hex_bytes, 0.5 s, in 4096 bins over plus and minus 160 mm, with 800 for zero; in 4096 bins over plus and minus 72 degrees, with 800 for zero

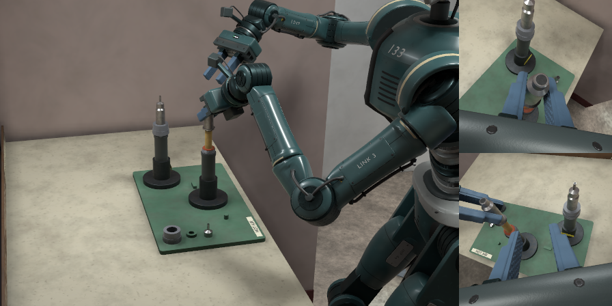R -24 608 1761, -57 61 -55, -70 1 72, 34. L -39 660 1643, -48 64 60, 78 0 62, 21. Base. Camera 895, 1 42 91, 100 -2 0

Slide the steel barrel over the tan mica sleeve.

800800800800800800AFF80D7FD7FB800800800D97800800800
